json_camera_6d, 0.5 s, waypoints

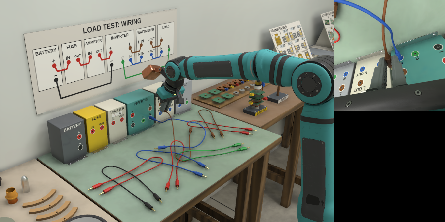R -11 -10 1551, -25 68 69, -80 26 -55, 11. Camera 742, 0 -91 -42
{"arm": {"position": [-0.011, -0.010, 1.551], "rotation": [0.550, 0.685, -0.478, -0.796, 0.257, -0.548], "gripper": 0.011}}

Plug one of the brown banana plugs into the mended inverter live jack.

{"arm": {"position": [-0.042, -0.008, 1.568], "rotation": [0.650, 0.651, -0.392, -0.693, 0.295, -0.658], "gripper": 0.000}}
